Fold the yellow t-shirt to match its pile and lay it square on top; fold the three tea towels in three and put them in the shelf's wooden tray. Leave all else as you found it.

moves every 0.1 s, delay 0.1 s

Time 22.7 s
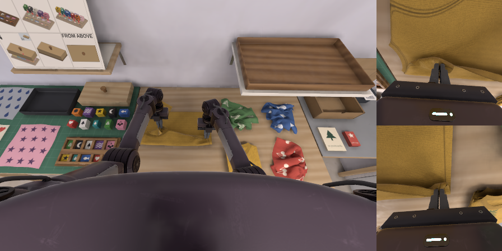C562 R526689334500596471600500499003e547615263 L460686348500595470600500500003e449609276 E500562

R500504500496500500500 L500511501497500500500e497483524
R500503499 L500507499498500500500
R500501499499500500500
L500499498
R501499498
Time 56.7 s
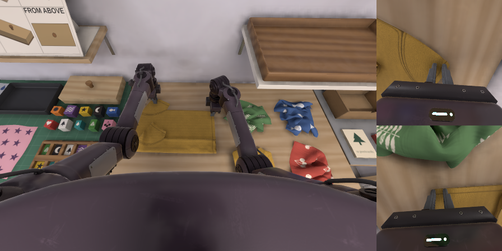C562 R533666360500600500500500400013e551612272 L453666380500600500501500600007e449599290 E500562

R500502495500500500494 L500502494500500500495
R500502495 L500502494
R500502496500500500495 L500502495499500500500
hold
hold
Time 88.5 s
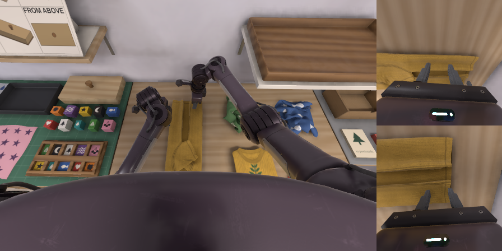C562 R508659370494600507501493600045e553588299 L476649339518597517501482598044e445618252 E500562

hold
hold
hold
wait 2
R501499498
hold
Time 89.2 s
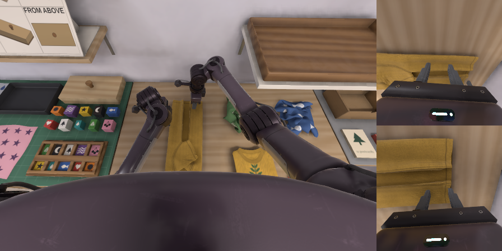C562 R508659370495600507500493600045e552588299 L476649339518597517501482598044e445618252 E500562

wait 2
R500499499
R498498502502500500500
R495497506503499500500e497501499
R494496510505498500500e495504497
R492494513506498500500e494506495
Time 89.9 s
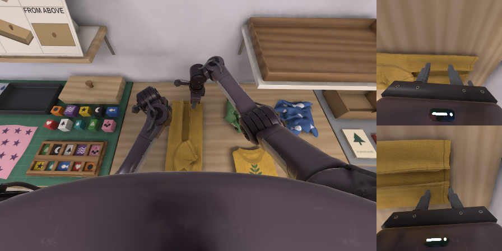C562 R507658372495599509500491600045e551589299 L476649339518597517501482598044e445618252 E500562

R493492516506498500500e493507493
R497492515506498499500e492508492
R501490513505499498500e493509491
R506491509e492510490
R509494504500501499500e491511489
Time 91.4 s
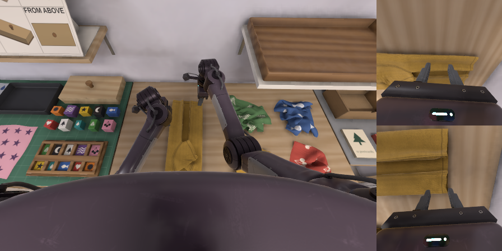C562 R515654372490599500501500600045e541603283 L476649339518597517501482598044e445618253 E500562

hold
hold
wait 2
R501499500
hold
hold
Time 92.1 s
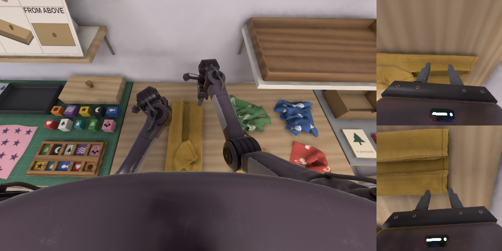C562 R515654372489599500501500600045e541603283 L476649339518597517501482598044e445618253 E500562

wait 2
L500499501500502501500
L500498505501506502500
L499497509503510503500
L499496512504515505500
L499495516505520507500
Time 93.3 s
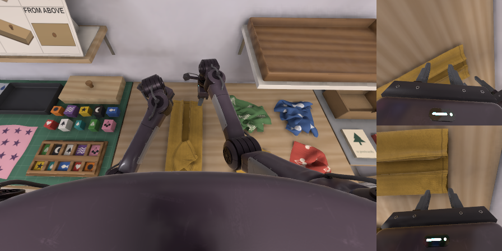C562 R515654372490599500501500600045e541603283 L476645354510597522558476578044e448616262 E500562

L504488530507541513500
L505489528506542514500
L505492526505543514500
L505496522503543513500
L504500517501543512500e511488518
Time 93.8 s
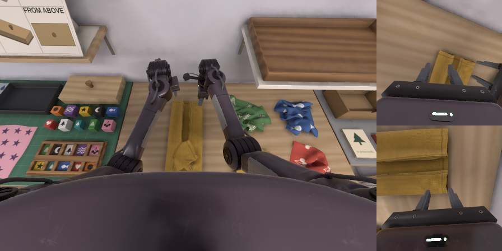C562 R515654372490599500501500600045e541603283 L478640371505596528599492510044e452611272 E500562

L503505511499542511500
L504509506497541509500
L503512501496540508500
L503513498495538506500
L503514495495535504500
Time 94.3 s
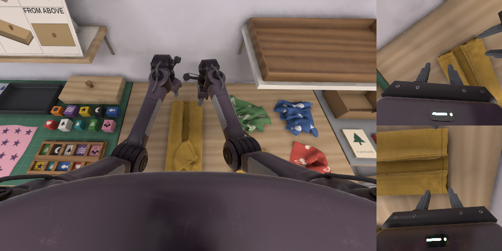C562 R515655372489599500501500600045e541603283 L480644377506598520576508435044e456607279 E500562

L503513494495533503500
L504512494496530502500
L504510494496526500500
L504508494497523500500e507494507
L504506494498519500500
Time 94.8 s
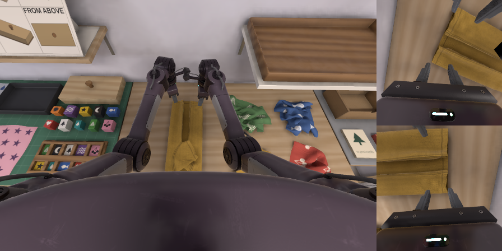C562 R515654372489599500501500600045e541603283 L482652374509599506524503403044e458604282 E500562

L504504494498514500500
L502503496498510499500
L500501498499505499500
L500500498500502500500
L500499499
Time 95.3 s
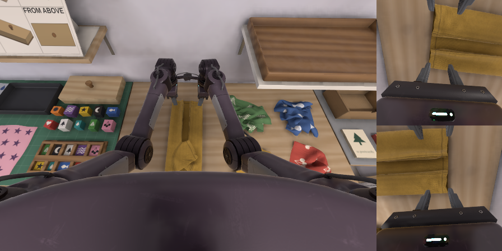C562 R515654372489599500501500600045e541603283 L483654372511599499500499400044e460602283 E500562

hold
hold
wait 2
L498499498
L497499498
L496499497
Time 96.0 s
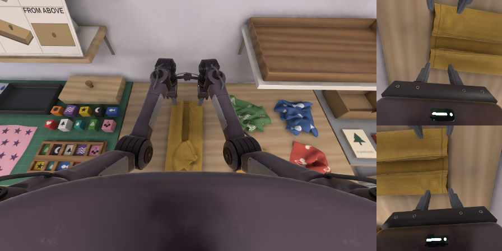C562 R515654372489599500501500600045e541603283 L483654372511599500499500400044e460603283 E500562

L497499498
hold
hold
R501503499 L500503499
R501506498 L500507499
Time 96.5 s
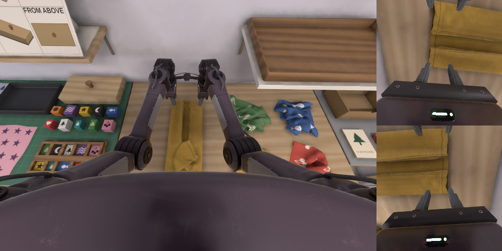C562 R515655372489599500501500600045e541603283 L482654372511599500499500400044e459603283 E500562

R501509497 L500509499
R500511497 L500510499
R500512497 L500511499
R501512497 L501512500
R501512497 L501511500
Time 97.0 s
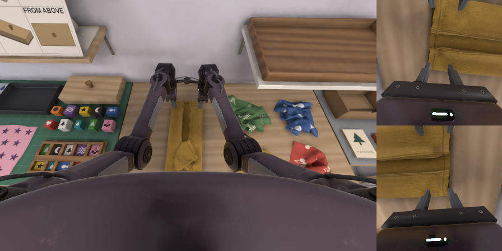C562 R515661371490599500501500600045e541603282 L482661372511599499499500400044e459603283 E500562

R501510498 L500510499
R501509498 L500509499
R500507498 L500507500
R500503498 L500504499
hold
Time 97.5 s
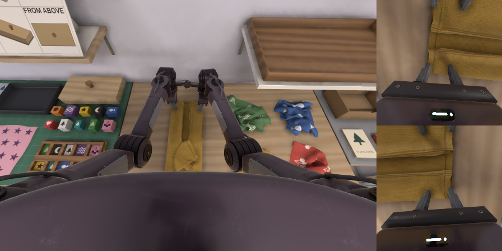C562 R516666371489599500501500600045e542604282 L482666373511599500499500400044e459602284 E500562

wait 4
R500502498500500500497 L500501499500500500497
hold
hold
hold
R500501498499500500496 L500501498500500500497
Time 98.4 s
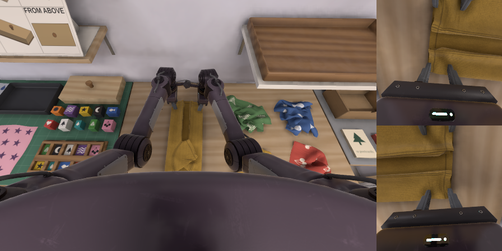C562 R516666371489599501501499600042e542604282 L482666374511599500499500400041e459602285 E500562

hold
R500502498500500500496 L500501498500500500496
L500501497
R501501497500500500496 L500501496500500500496
R501502496 L500501496
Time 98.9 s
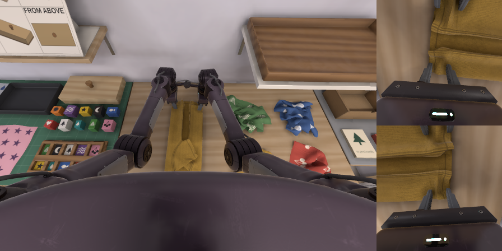C562 R516666371490599500501500600035e542604282 L482666373511599500499500400034e459602284 E500562

R500502496500500500496 L500501496500500500496
R500501496
R500501496499500500496 L500501496499500500496
R500502496 L500501496
R500502496500500500496 L500501496500500500496
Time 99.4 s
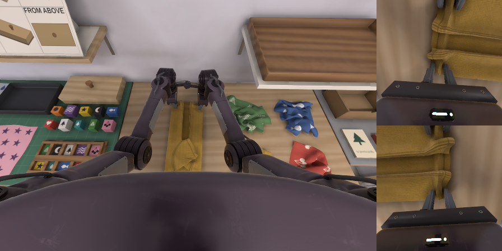C562 R516666370489599500501500600024e542604281 L482666372511599500499500400023e459603283 E500562

R500501495 L500501496
R500502495499500500496 L500501496500500500496
R500502496 L500501495
R500501496500499500495 L500501496499500500496
L500501496
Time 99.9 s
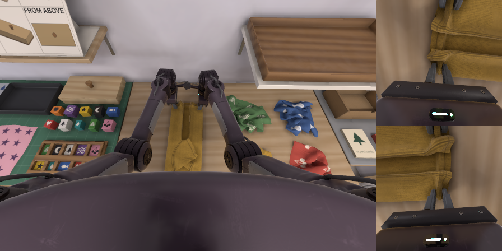C562 R516666369489599500501500600017e542605280 L483666371511599501499501400016e459604282 E500562

R500502496499500500497 L500501496500500500497
R500502496 L500501496
R500502495500500500497 L500501496500500501497
R500502495 L500501496
L499501495499500500500
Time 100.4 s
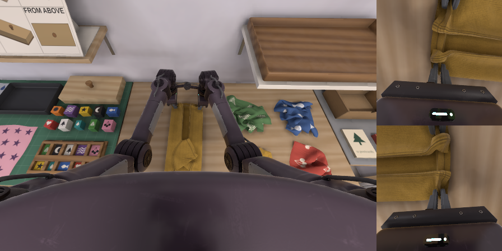C562 R516665368489599501501499600007e542606279 L483666370510599501500501400007e459605281 E500562

R500502496499500500500
R500502495 L500501496
R500502495 L500501496
R500502495 L500501496
L500501496
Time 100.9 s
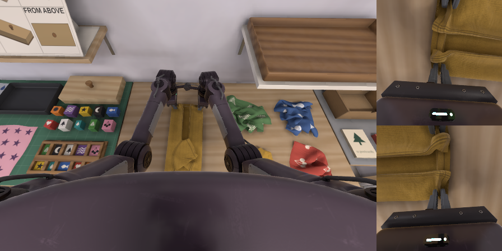C562 R516665367489599501501499600007e542606278 L482666369510599500500500400007e459605280 E500562

R500502496 L500501496
hold
hold
R500502497
R500500497500500500500 L500499497501500500500
R500498497502500500500 L500497497502500500500
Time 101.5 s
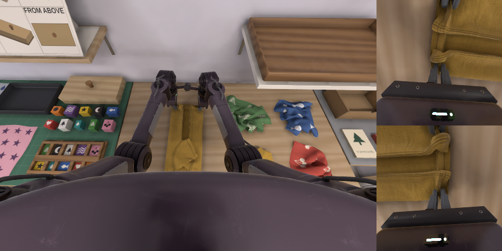C562 R516665367489599501501499600007e542607278 L483666369510599500500500400007e459606280 E500562

R500496497503500500500 L500495497503500500500
R500493497504500500500 L500492498504500500500
R500490497505500500500 L500490498505500500500
R500489497505500500500 L500489497505500500500
R500487497505500500500 L500487496505500500500
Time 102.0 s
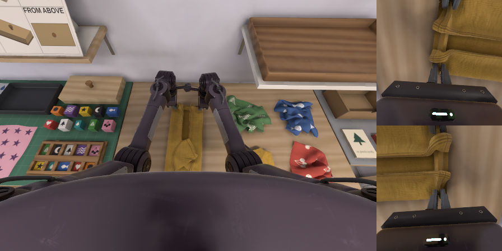C562 R516663366489599507501493600007e543610273 L483663368510599506500506400007e458608275 E500562

R500486496505500499500 L499486495506500500500
R500484495507500499500 L499485494507500500500
R500483494508500500500 L500484493508500500500
R500482490510500500500 L500482491510500500500
R499482487511500500500 L498481487511500500500
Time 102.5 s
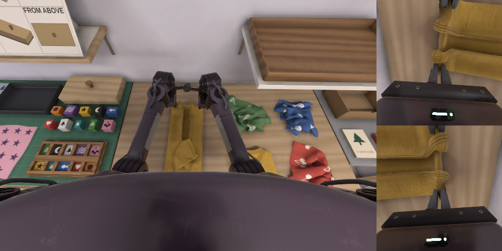C562 R516655364490598519501481598007e546613266 L483655366510598519500519402007e456613267 E500562

R498481484511500500500 L498480484511500500500
R498480482511500500500 L498481482511500500500
R499481482510500500500 L498481482510500500500
R499482483509500500500 L499482483509500500500
R498483484507500500500 L499484484508501500500
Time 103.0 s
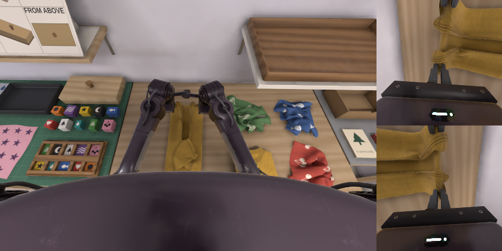C562 R515644356490592539501461592007e556618254 L481644358510592538500539408007e447618254 E500562

R498486486506500500500 L499486486506500499500
R499492492 L500492492503500499500
R500498497 L500498497
hold
hold
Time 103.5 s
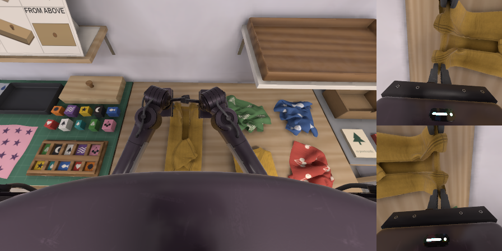C562 R515639351490588547501453588007e563618250 L481639352511588547500547412007e442619248 E500562

hold
hold
hold
B494500500
B482500500
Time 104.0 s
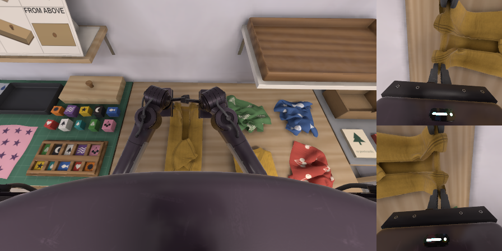C562 R515639350490588546501453588007e563618250 L481639352511588546500547412007e442619247 E500562

B467500500
B455500500
B446500500
R500498497501500500500 B441500500
B442500500
